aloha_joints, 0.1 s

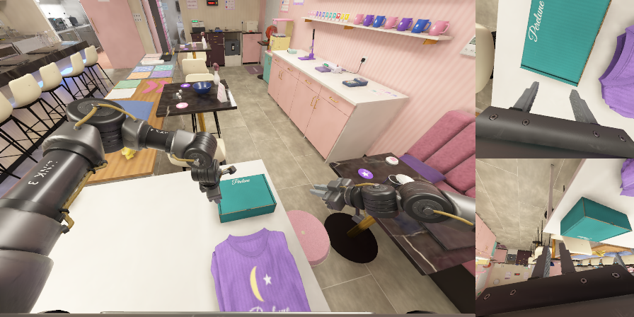R joints 51 74 -74 128 -26 -27 70, 489 -307 228, 63 40 -67, -67 72 -19, 18. L joints 93 13 -111 109 -68 -18 109, 497 90 187, 23 -4 -97, -94 -25 -22, 61. Torso joints 839. Base. Head 0 45. Camera 131 1 757, 71 0 -71, 0 -100 0
[1.616, 0.228, -1.942, 1.895, -1.192, -0.309, 1.894, 0.55, 0.884, 1.291, -1.295, 2.234, -0.449, -0.477, 1.214, 0.16, 0.839, 0.000, 0.000, 0.000, 0.001, 0.785]

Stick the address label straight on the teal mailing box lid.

[1.640, 0.326, -1.982, 2.000, -1.200, -0.379, 1.911, 0.52, 0.883, 1.291, -1.295, 2.235, -0.448, -0.478, 1.213, 0.16, 0.839, 0.000, 0.000, 0.000, 0.002, 0.785]
